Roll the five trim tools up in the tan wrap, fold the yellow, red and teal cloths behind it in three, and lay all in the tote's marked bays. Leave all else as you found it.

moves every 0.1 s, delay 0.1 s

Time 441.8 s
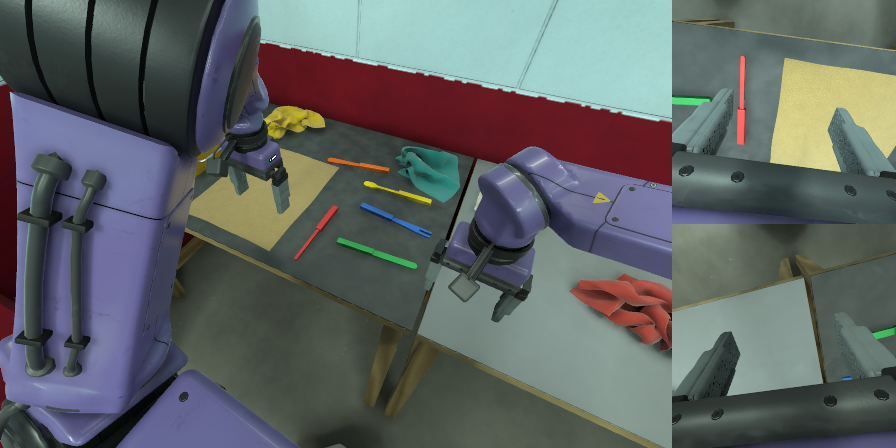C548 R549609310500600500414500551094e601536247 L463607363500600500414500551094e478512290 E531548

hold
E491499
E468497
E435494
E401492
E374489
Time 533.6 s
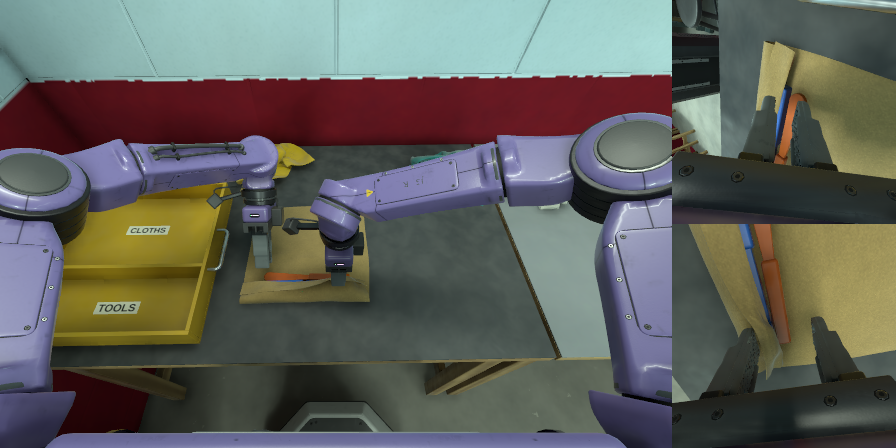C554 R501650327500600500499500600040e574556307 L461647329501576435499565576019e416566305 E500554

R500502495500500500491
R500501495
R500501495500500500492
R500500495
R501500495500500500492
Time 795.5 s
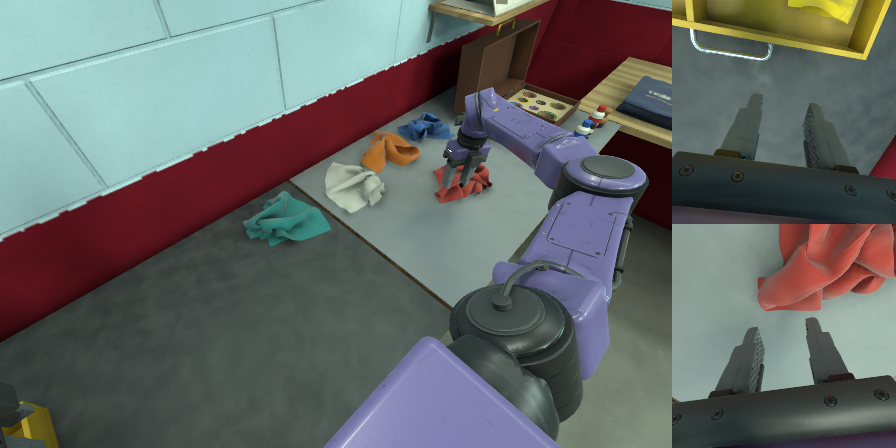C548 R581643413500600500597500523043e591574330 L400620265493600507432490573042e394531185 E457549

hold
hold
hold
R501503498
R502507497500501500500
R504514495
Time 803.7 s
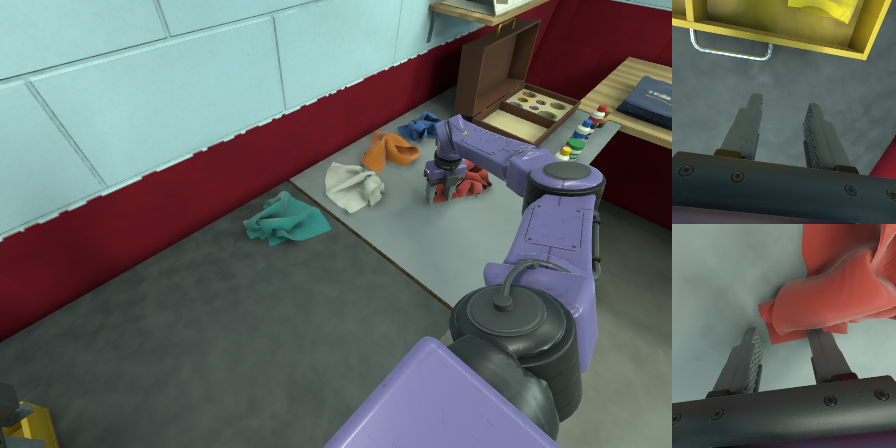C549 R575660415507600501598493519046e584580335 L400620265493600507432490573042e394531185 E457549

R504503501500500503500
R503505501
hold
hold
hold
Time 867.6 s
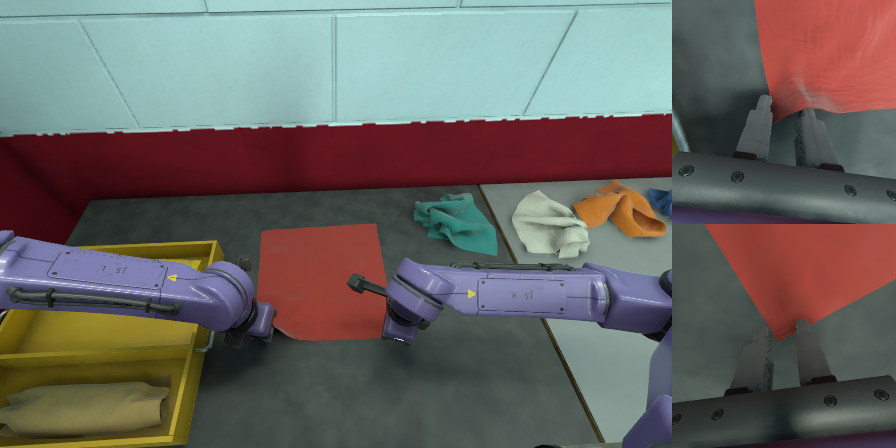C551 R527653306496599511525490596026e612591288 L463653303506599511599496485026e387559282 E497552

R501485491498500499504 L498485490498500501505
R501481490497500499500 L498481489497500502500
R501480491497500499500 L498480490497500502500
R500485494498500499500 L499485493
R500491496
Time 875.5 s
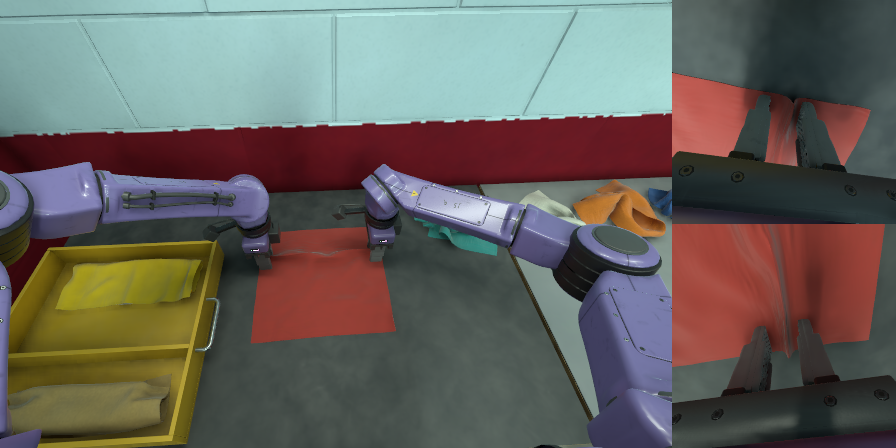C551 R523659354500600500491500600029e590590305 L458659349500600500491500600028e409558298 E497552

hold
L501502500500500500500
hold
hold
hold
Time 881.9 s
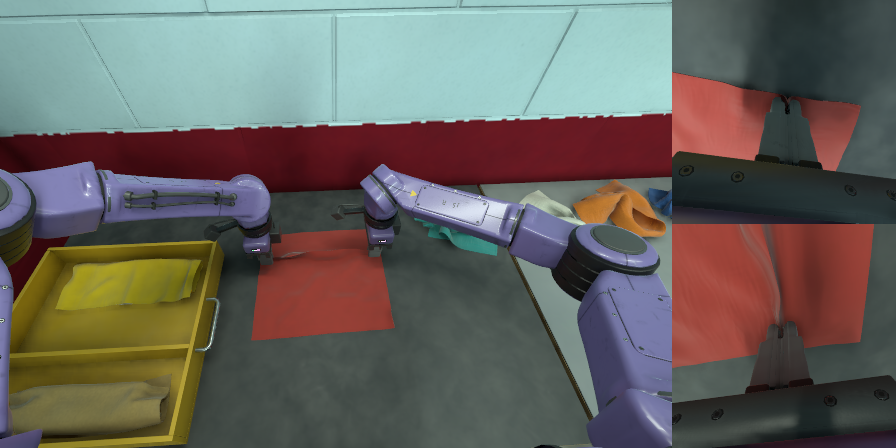C551 R523659354500600500491500600003e589590305 L459659348500600500491500600003e410558298 E497552

hold
hold
hold
L500502500
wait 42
R500496500 L500497499
R500490499 L500491498
R501480497 L499481496
R501471495 L499471495
R501464493 L499464493
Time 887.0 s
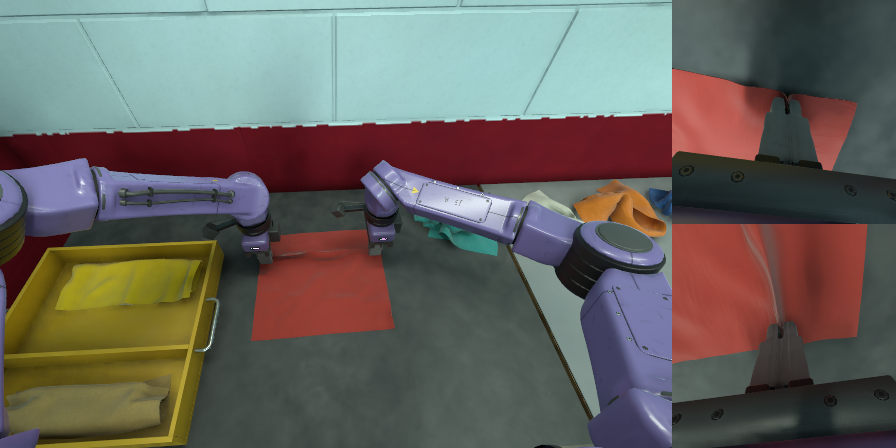C551 R523657354500600500491500600003e590588305 L459657348500600500491500600003e409557297 E497552

R501460492 L500461492
R501460491 L500460492e490479488
R502460491e508484498 L500460491e490480487
R501459489 L500458490e490479486
R501457488 L500457488e491478484
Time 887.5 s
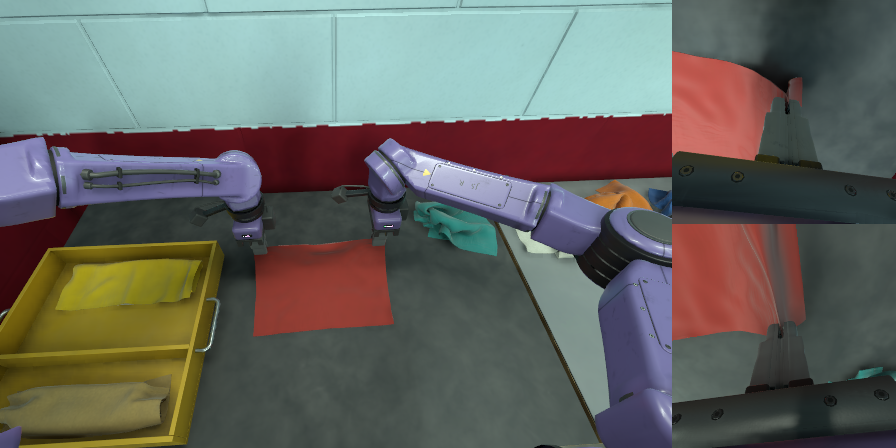C551 R523642351500600500491500600003e593581305 L459642345500600500491500600003e406548293 E497552

R501455487 L501455487e491477483
R501454486 L500455486e491478482
R501454487 L500454487
R501454487 L500454487
R501452488 L501452488
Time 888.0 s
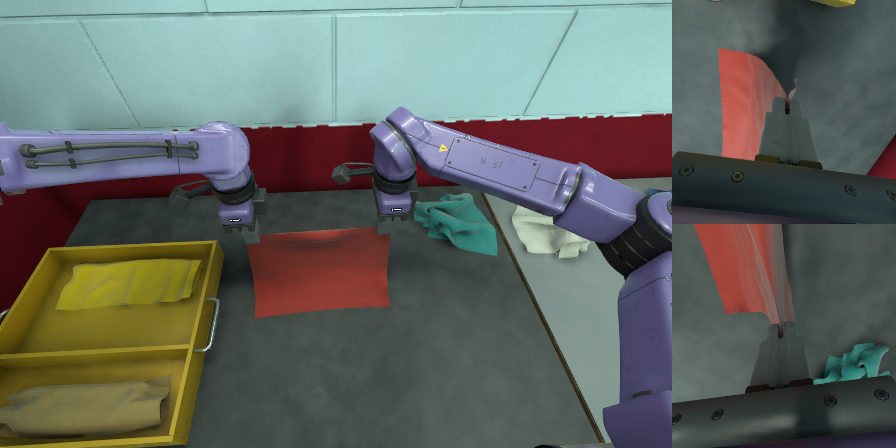C551 R524623346500600501492499600003e596574304 L459623340500600500491500600003e402540286 E497552

R500450488 L501450489
R501447489 L501447489e497480482
R500445489 L501445490e497481482
R500446490 L500447490
R500450491 L500450491
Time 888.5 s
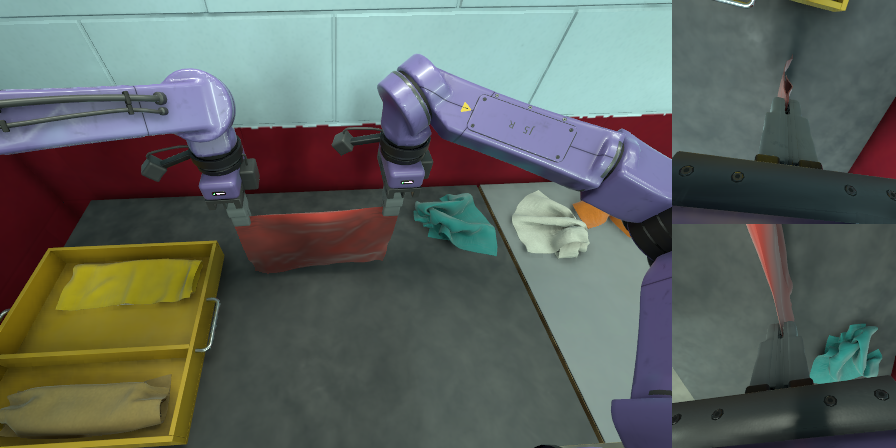C551 R524606342500600501492499600003e597564302 L459606336500600500491500600003e401531279 E497552

R500460493 L500460493
R501470495 L501470495
R500483497 L501482497
hold
R500497500
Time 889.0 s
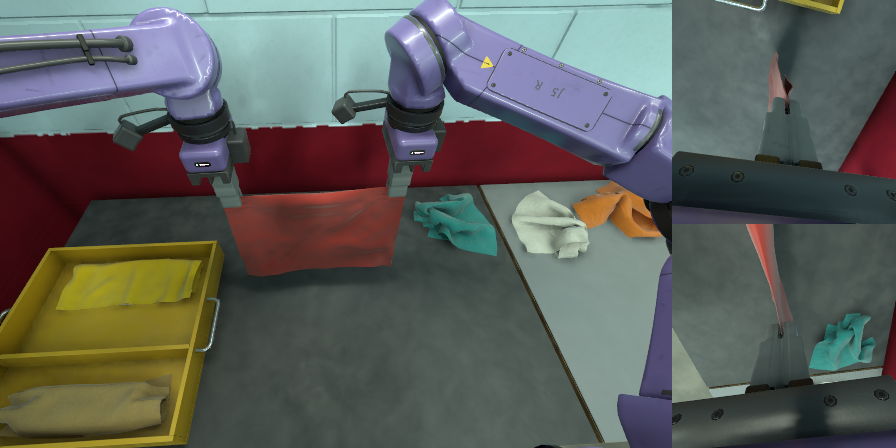C551 R524590339500600500492500600003e596555301 L459590333500600500491500600003e401526274 E497552

R500499500
hold
hold
hold
hold
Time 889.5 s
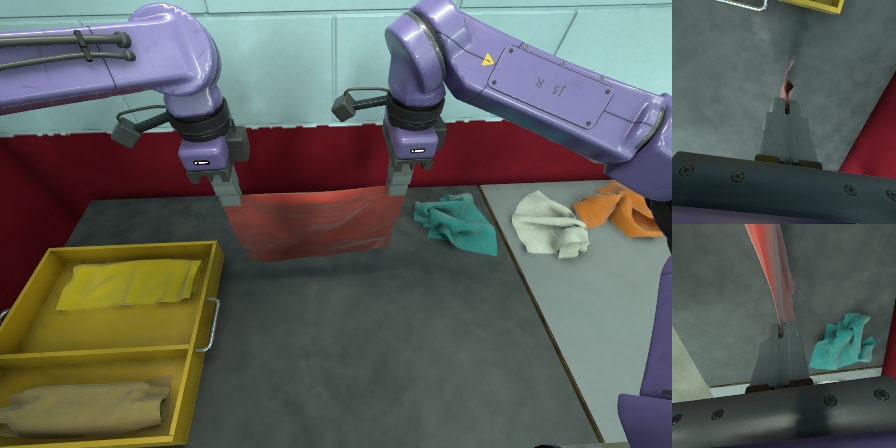C551 R524590339500600500492500600003e596555301 L459590333500600500491500600003e401526273 E497552

hold
hold
hold
hold
hold
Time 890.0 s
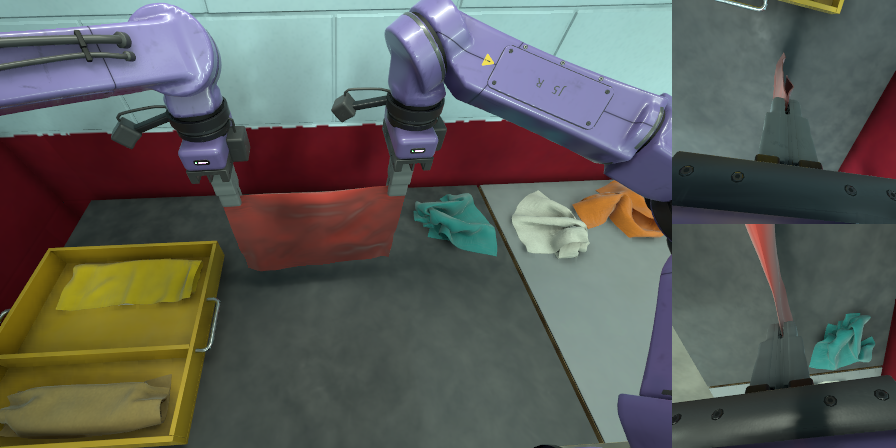C551 R524590339500600500492500600003e596555301 L459590333500600500491500600003e401526273 E497552

hold
hold
hold
hold
hold
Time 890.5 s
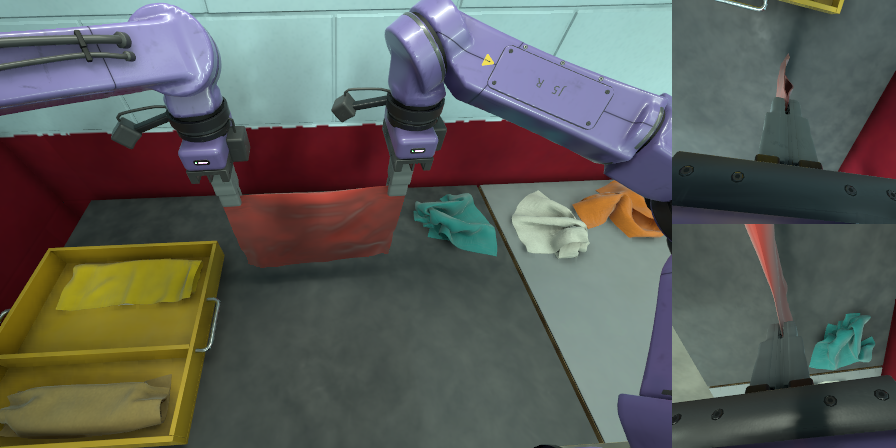C551 R524590339500600500492500600003e596555301 L459590333500600500491500600003e401526273 E497552

hold
hold
hold
hold
hold
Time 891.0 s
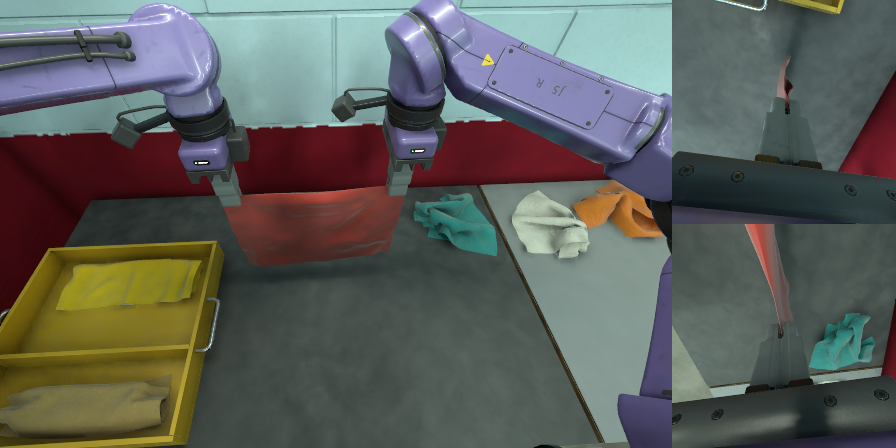C551 R524590339500600500492500600003e596555301 L459590333500600500491500600003e401526273 E497552

hold
hold
hold
hold
hold
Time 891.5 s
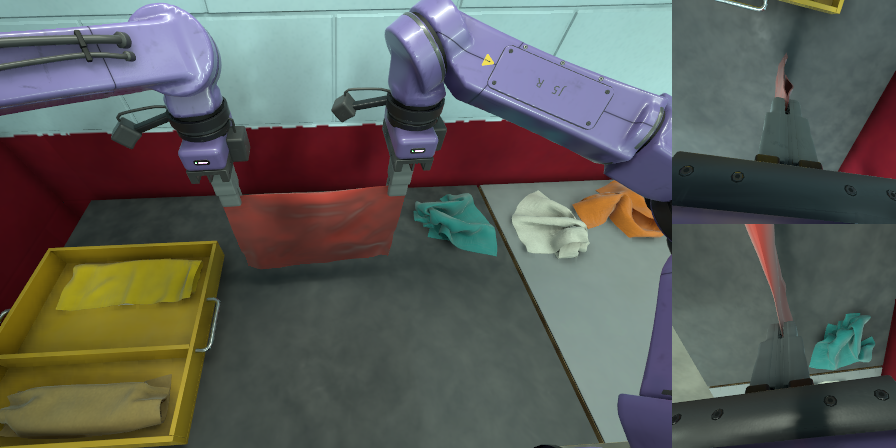C551 R524590339500600500492500600003e596555301 L459590333500600500491500600003e401526273 E497552

hold
B500500506
B500500519
L499500500 B500500537
B500500553
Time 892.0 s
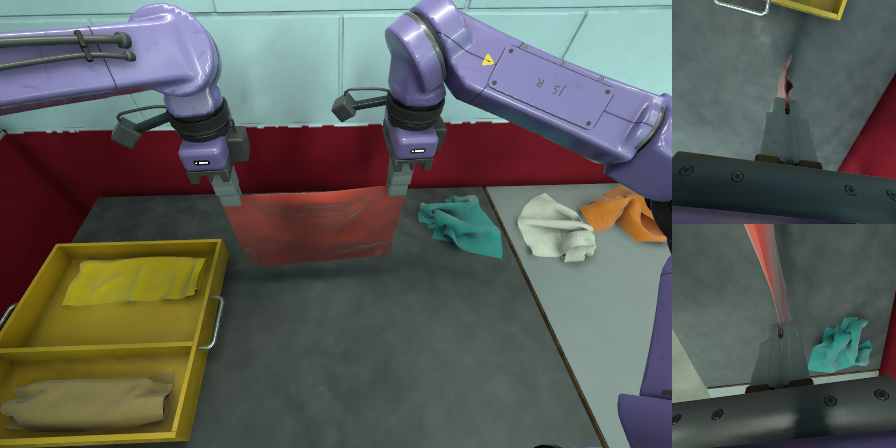C551 R524590339500600500492500600003e597555300 L459590333500600500491500600003e401526275 E497552

R496499500500499500500 L496500499 B500500564
B500500570
B500500571
B500500566
B500500557
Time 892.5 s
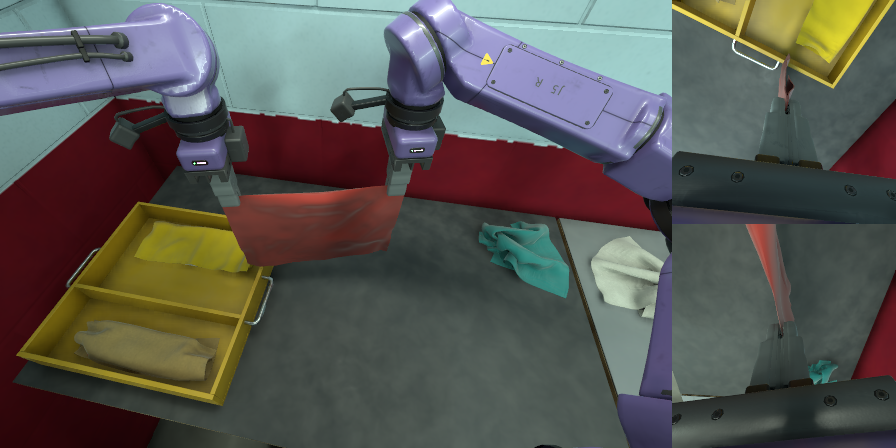C551 R524590339500600500491500600003e598555299 L459590333500600500491500600003e403526275 E497552

B500500544
R502500500 B500500527
L502500500
R503500499 L503500501
hold
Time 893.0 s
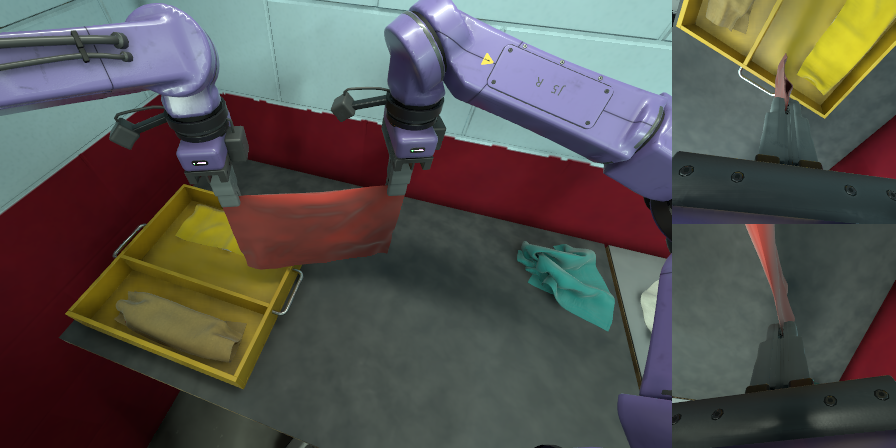C551 R524590339500600500491500600003e597555301 L459590333500600500491500600003e401526273 E497552

hold
hold
R499500500
hold
hold
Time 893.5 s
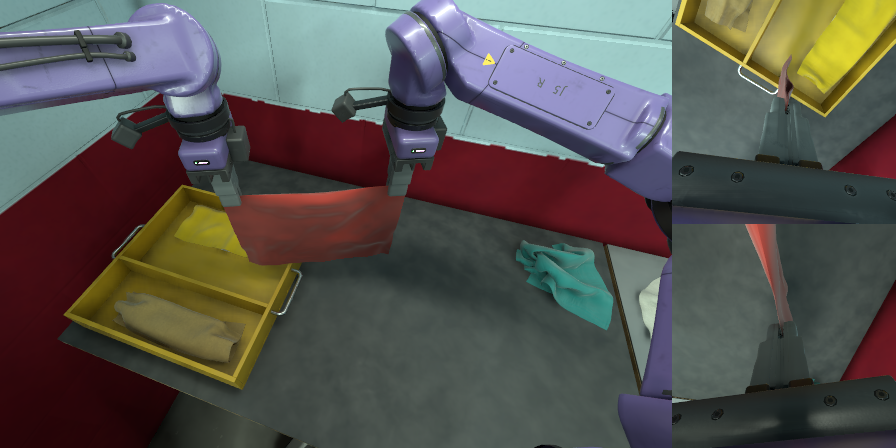C551 R524590339500600500491500600003e597555301 L459590333500600500491500600003e402526273 E497552

hold
hold
hold
hold
hold
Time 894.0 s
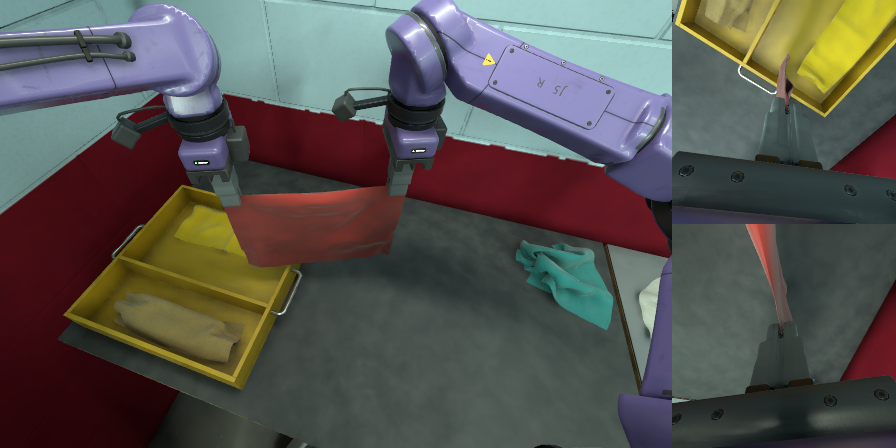C551 R524590339500600500491500600003e597555301 L459590333500600500491500600003e401526273 E497552

hold
hold
hold
R496500500500501500500 L496500502500501500500
R491499501500502500500 L491500505500502500500
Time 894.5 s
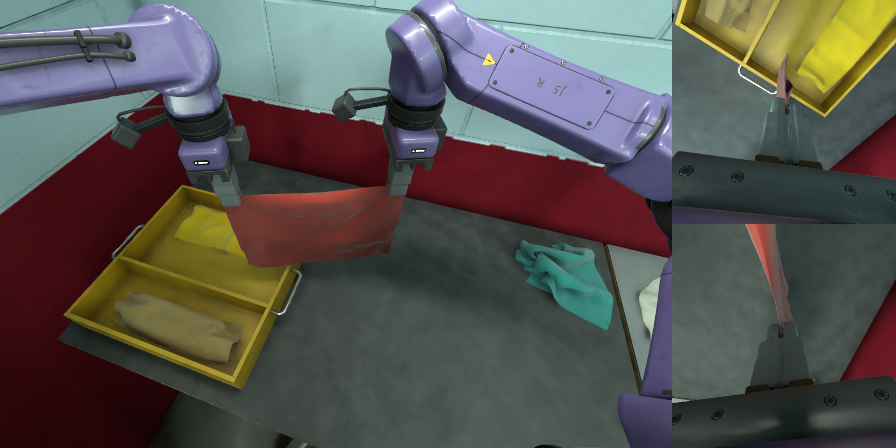C551 R524590339500600500491500600003e596555301 L459590333500600500491500600003e401526273 E497552

R483499502500504500500 L482500511500503500500
R475499504500505500500 L475500515500505500500
R468500505500506500500 L468500520500506500500
R464500505500507500500 L463500522500507500500
R462500505500508500500 L462499523500508500500
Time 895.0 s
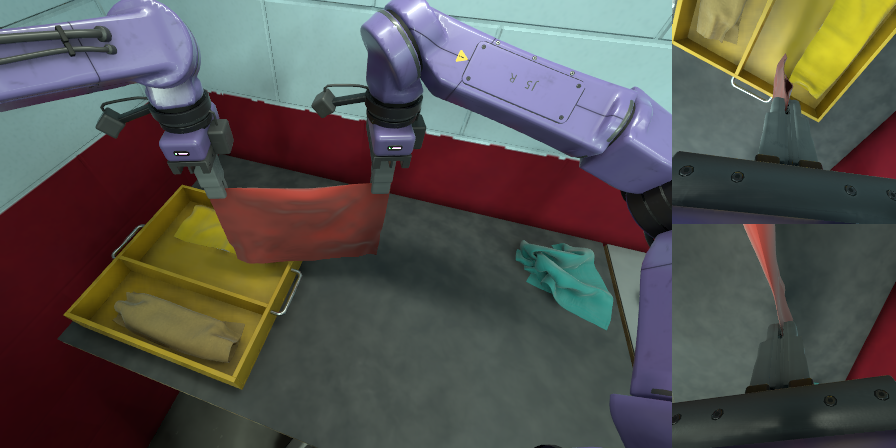C551 R516590340500600500496500600003e591554304 L451590338500600500497500600003e399528273 E497552

R463499505500508500500 L463499523500508500500
R465499505500507500500 L465499521500507500500e491513504
R467499505501507500500 L467500520501507501500e492513504
R468500505501507500500 L469499519501506501500
R469500504501507501500 L470500519501506501500
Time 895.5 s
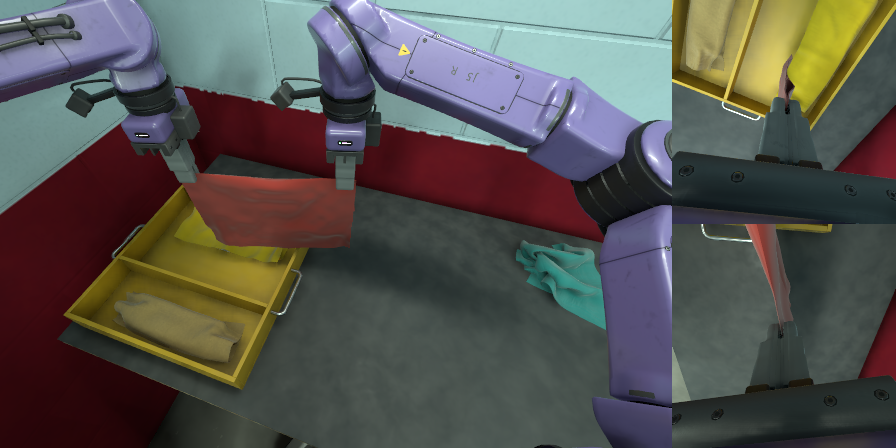C551 R502589342500600500507500600003e578553308 L437589347500600500507500600003e395533274 E497552

R469499504500506501500 L471499518500506500500
R469499504500506501500 L471500518500506500500
R469499504500506500500 L471499518500507500500
R468500504500507500500 L470500519500507500500
R466500504500507500500 L469499520500507500500
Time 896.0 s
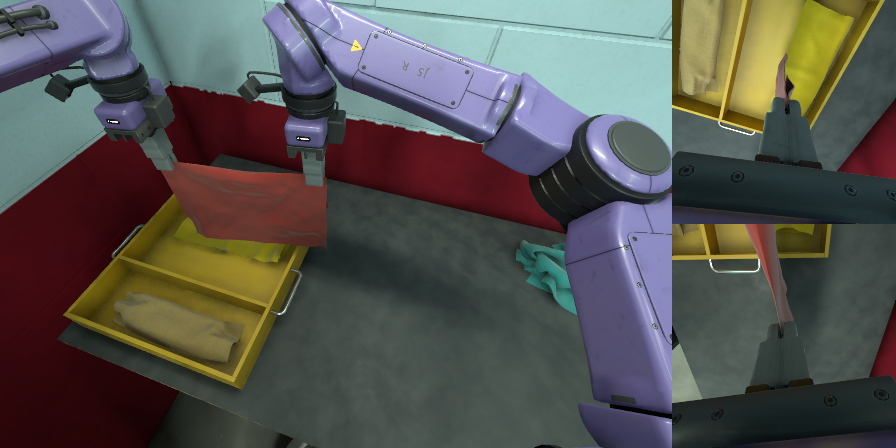C551 R490589344500600500515500599003e566553309 L426589354500600500516500599003e394536276 E497552

R464500505500507500500 L468499521501507500500
R462499505501508500500 L466499522501507501500
R461499506501508500500 L465499523501508501500
R461499505501508500500 L465499522500508501500
R464500505500507500500 L468500520500507500500
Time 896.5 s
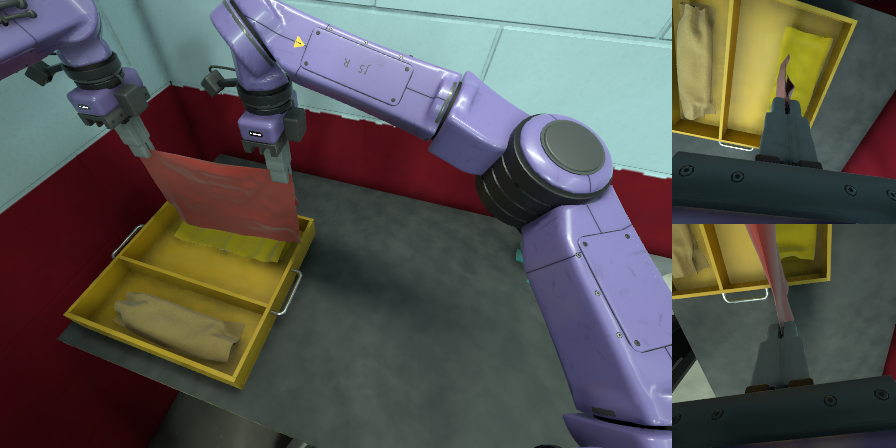C551 R476589346500600500525500597003e550552308 L413589362500600500525500597003e395539280 E497552

R471500504500506501500 L474500517500506500500
R478500503 L481500512
L489499507
R494499501501501500500
L499499501
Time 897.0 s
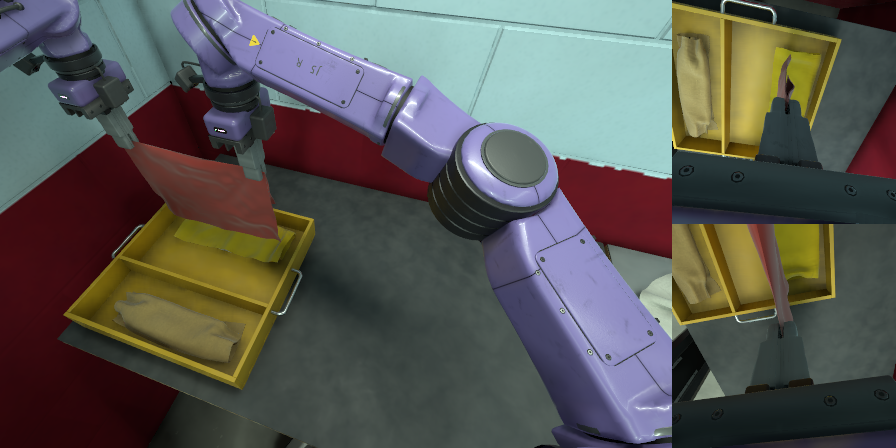C551 R466589347500600500531500595003e537552304 L404589368500600500531500595003e398543284 E497552

hold
L500500500500501500500
hold
hold
hold
hold
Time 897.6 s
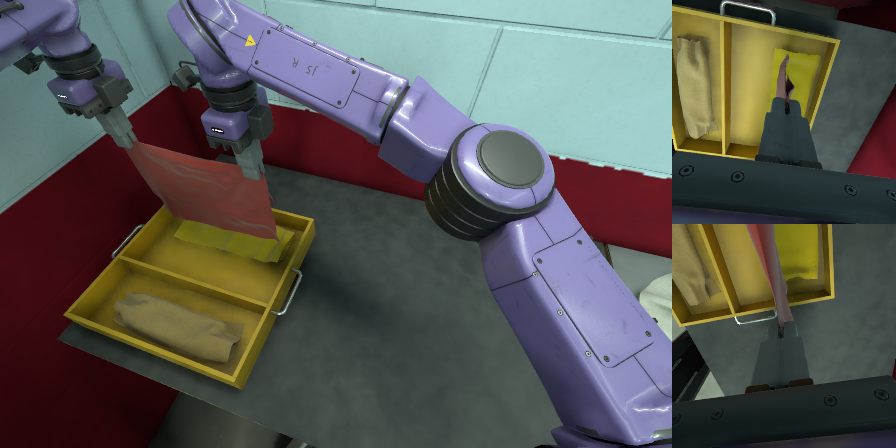C551 R466589347500600500532500595003e536552304 L404589368500600500532500595003e398543285 E497552

hold
R500504500 L500503500
R500508500 L500508500e495506500
R500515499 L500515499
R500520499 L500521498
R500526498e505519508 L499526497
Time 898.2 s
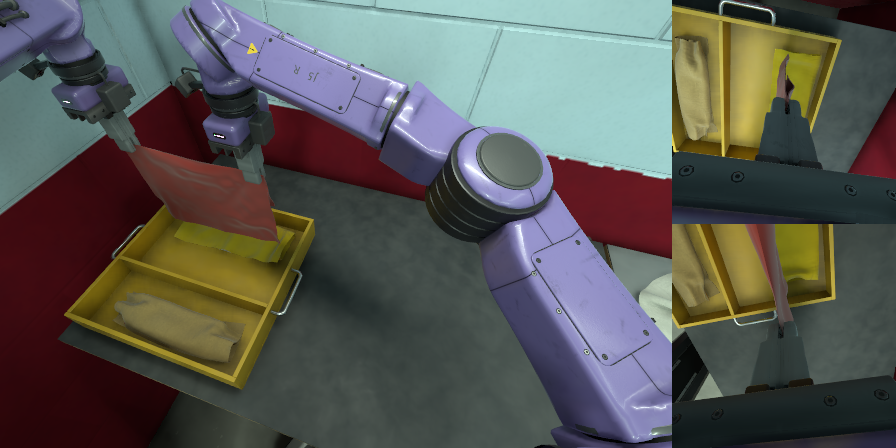C551 R466592347500600500532500595003e536553305 L404592368500600500532500595003e397544285 E497552

R500528498e506520507 L499528496
R499528498 L499528496
R499526497 L498526495
R499522496 L498522494
R498519493 L498519492
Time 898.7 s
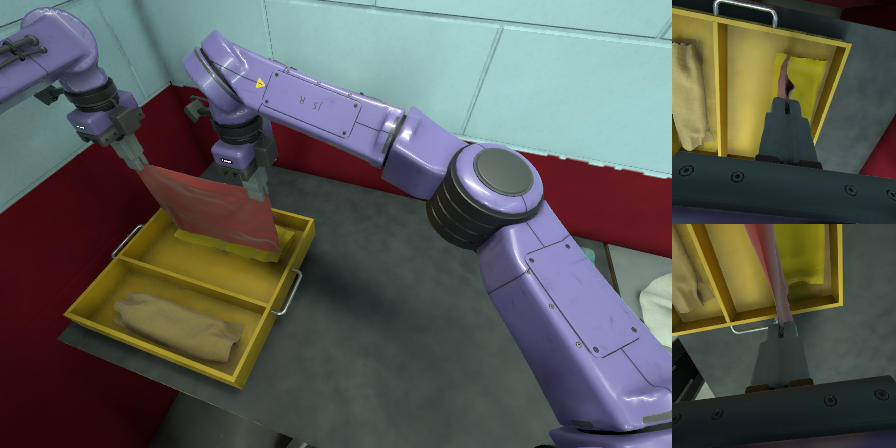C551 R465602346500600500532500595003e538560307 L403602366500600500532500595003e393547283 E497552

R497516490 L497515489
R496514487 L496514487
R495513486 L495513486
R495513484 L495513485
R495515483 L495514484
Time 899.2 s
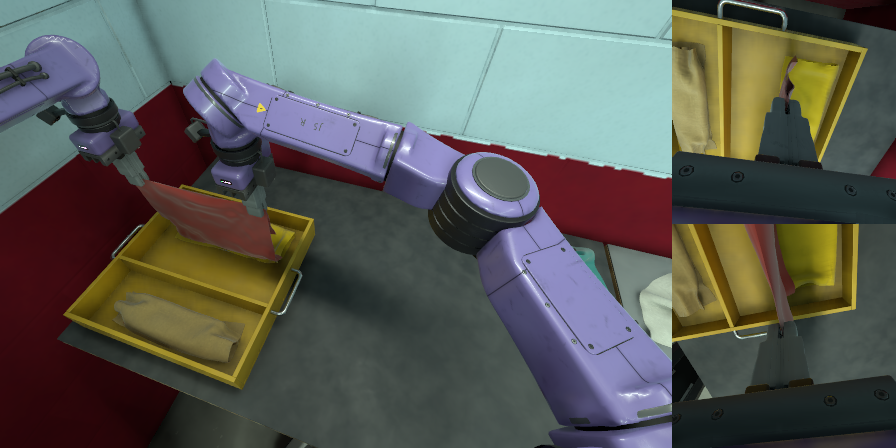C551 R464608342500600500532499595003e540564308 L402608362500600500532500595003e389549280 E497552

R495516483 L494515482
R494517482 L494517481
R493518481 L494518480
R493518480 L494519480
R493520479 L493520480
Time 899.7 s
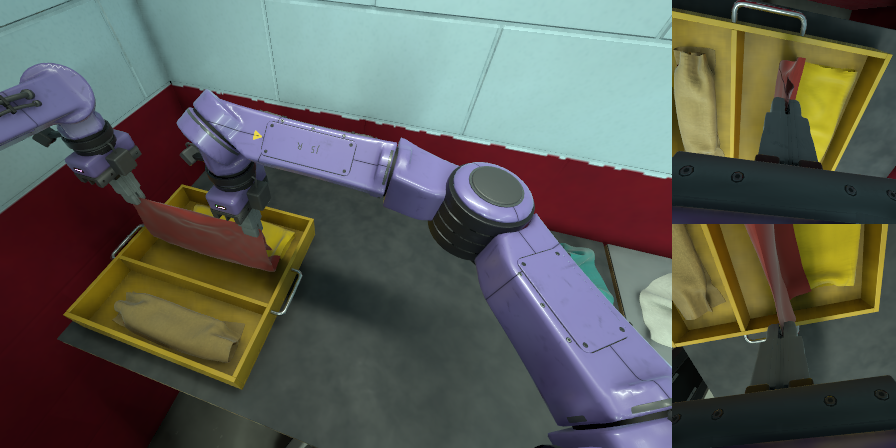C551 R462614335500600501532499595003e541568309 L400614355500600500532500595003e383551274 E497552

R493521479 L493522479
R493524478 L493524478
R493526478 L493525478
R493527478 L493526478
R494524481 L494523481e488514485
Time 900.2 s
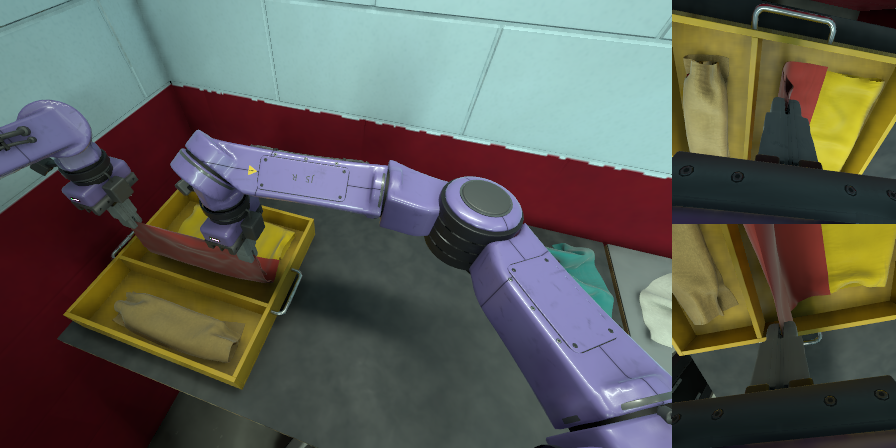C551 R459623327500600501532499595003e541573309 L397623347500600500532500595003e378554267 E497552

R495519485 L495518485
R497511491 L497512491
hold
R500502498
hold
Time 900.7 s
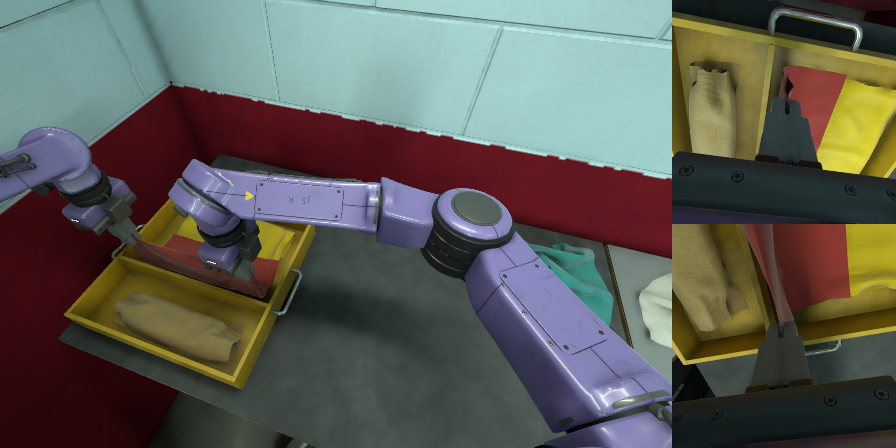C551 R457630322500600500532499595003e540578309 L395630342500600500532500595003e375558263 E497552

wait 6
R501502501 L501501500
R501504501 L501504501
R501508502 L501508503
R501511503 L501512504
R502514505 L502514506
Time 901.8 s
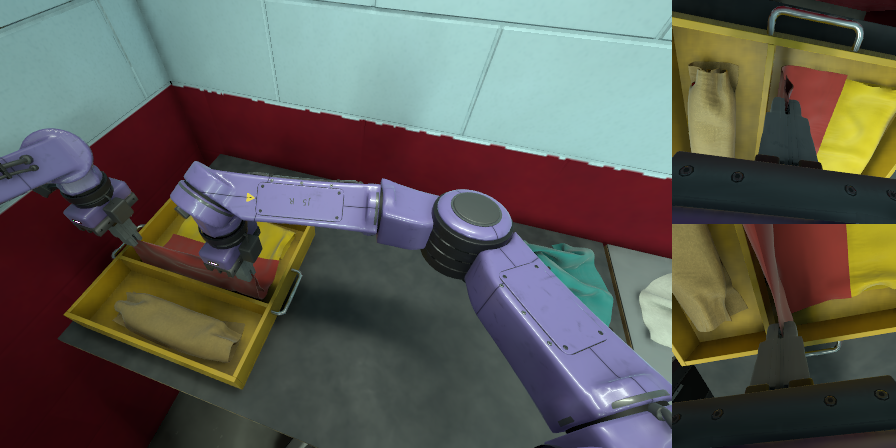C551 R458631323500600500532500595003e540578309 L395631343500600500532500595003e375559263 E497552

R502516506 L503516506
R503517508499500501500 L504516509499500501500
R504517510497500501500 L504517511498500501500
R505518513495501502500 L505517514496500502500
R506518516493500502500 L506518517494500502500
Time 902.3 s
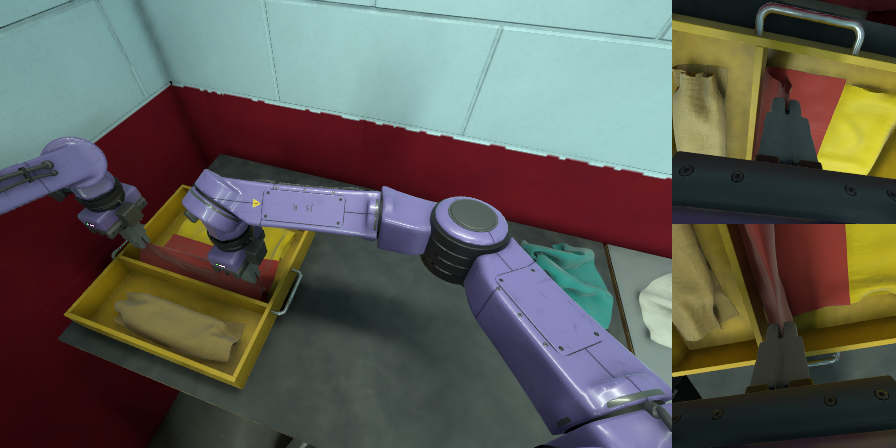C551 R458636325500600500532500595003e541582309 L396636345500600499532501595003e377559268 E497552

R506518518492500503500 L506518518493500503500
R506517518492500503500 L506517518492500503500
R506516518492500503500 L506516518492500503500
R506516518492500503500 L507516517491500503500
R507516517491500504500 L507516517491500503500
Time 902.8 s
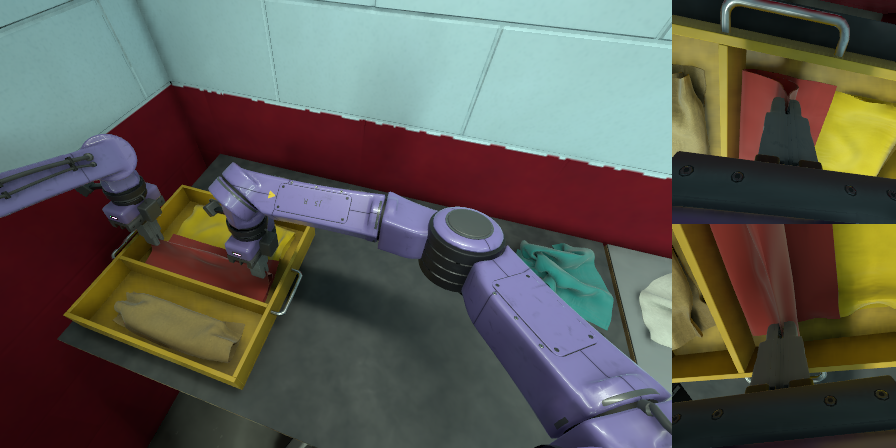C551 R461643332497599489532511594003e541586308 L398643352496599489532512594003e385561280 E497552

R507516517491500504500 L507515517491500503500
R506515517490500504500 L506514517491500503500
R505513515491500503500 L506513515492500503500
R504510512493500502500 L505510512493500503500
R503507509495500502500 L504507509495500502500
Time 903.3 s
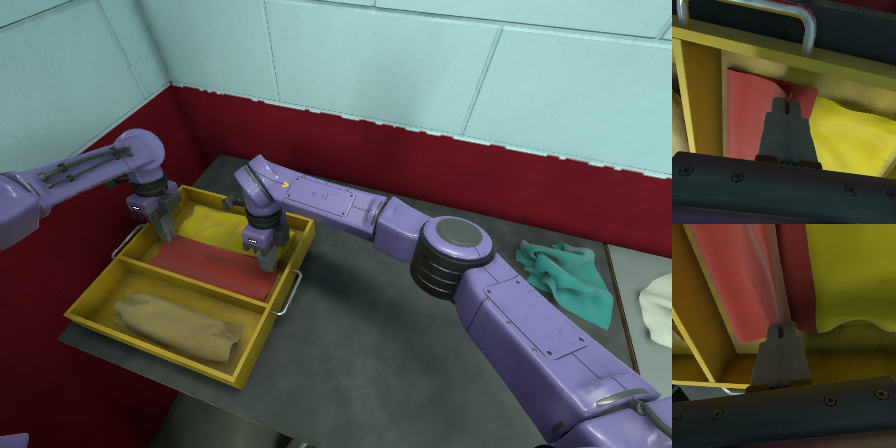C551 R463650338492597477531525592003e538589306 L400649359493597476531525592003e399567293 E497552

hold
hold
hold
L500500500
hold
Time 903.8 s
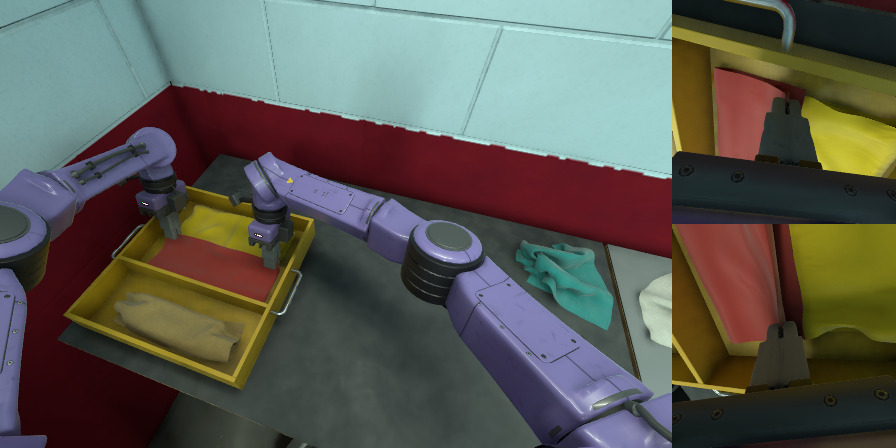C551 R464651341490596472530529591003e535589305 L401651361491596472530529591003e405571297 E497552

hold
R502500503501500499500
R503501506502500499507 L500500500500500501510
R503500508 L501500501500500501507
R503500509502500499510 L501500503500500500508
R503499508502500499500 L502499505
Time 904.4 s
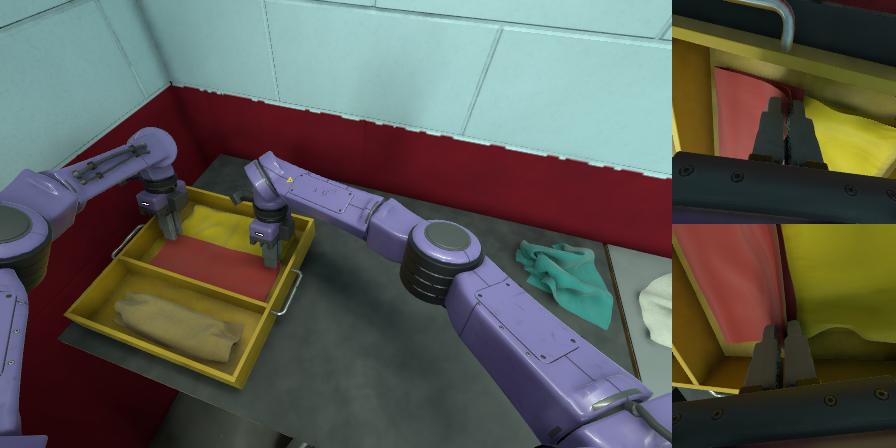C551 R464652342491596474531528591020e535589305 L402651361490596472530529591009e405571297 E497552

R503498507502500499510 L503498506501500499521
R503497506503501499500 L503497507
R502495505503500499500 L502496506502500500500
R502491504504500499500 L502492504503500499500
R502486503505500499504 L501486503504500499504
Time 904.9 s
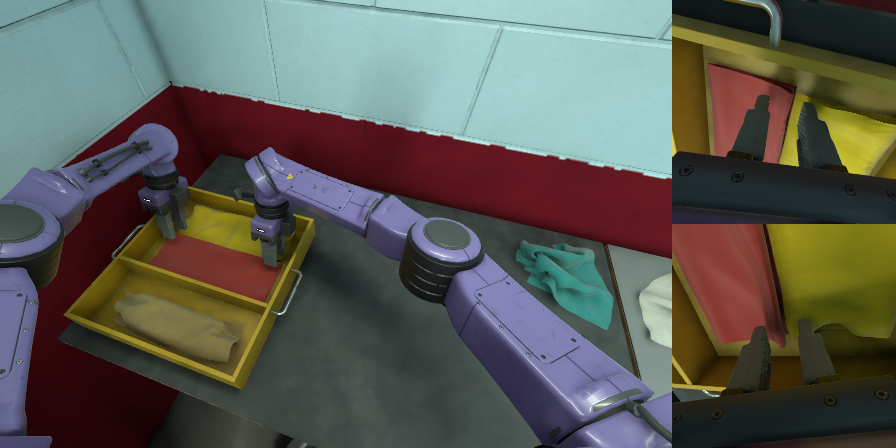C551 R465651345492597476531525592030e534587305 L402651363491596473530528591030e407572298 E497552

R502479502507500498500 L501478502506500498500
R503472501508500497503 L501472501507500498503e478479486
R510465497509500497500e526488510 L502466498509500497500
R517461492510500497500e536486512 L503461494511500496500
R528457486510500496500 L504457489513500495500
